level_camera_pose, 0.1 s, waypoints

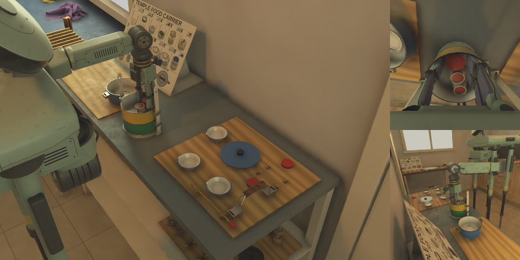R -184 858 1240, 0 100 0, 73 0 -68, 49. Base. Camera 1742, 0 63 78, 100 0 0
R454714560500600500573500432049 B500500500

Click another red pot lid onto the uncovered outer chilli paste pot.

R454715560501600500573500432042
